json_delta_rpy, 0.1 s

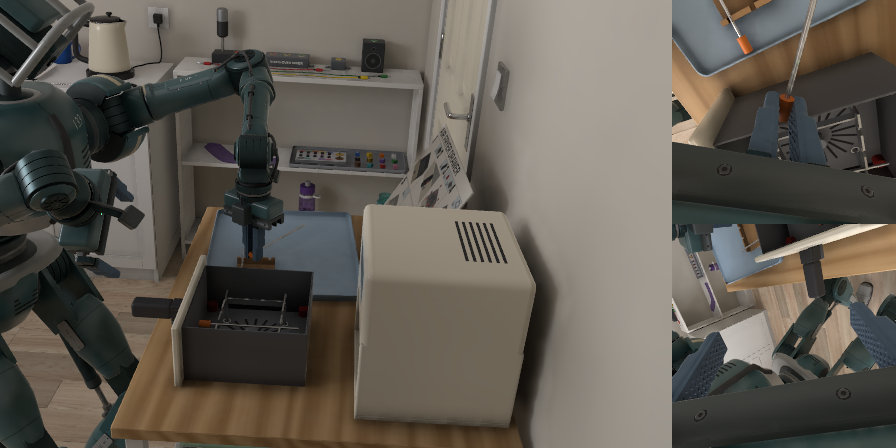R 409 -171 1079, -14 70 -70, 27 -65 -71, 110. L 454 147 910, 0 0 -100, 99 -16 0, 10. Base. Camera 1090 -911 1587, -36 82 -44, 90 43 5

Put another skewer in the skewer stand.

{"left": {"position": {"x": -0.9, "y": -17.1, "z": 2.8}, "rotation": {"roll": 0.0, "pitch": 0.0, "yaw": -7.3}, "grip": 0.00}}
